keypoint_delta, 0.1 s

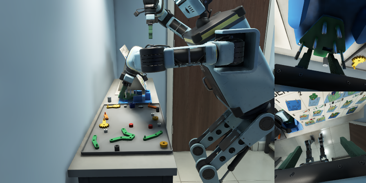R 78 36 1352, 0 100 0, 5 0 100, 110. L -96 331 1139, -44 90 1, -1 1 -100, 45. Base. Camera 1181, -1 27 96, 100 3 0

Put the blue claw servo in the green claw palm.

L499494500499500495499500505 B500500500
